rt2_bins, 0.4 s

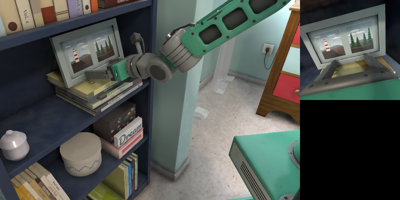R 466 543 782, 67 66 -34, 70 -71 0, 100. Camera -271 509 1152, 81 -15 -56, -16 -99 3

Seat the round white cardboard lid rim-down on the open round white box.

0 137 136 128 128 128 128 24
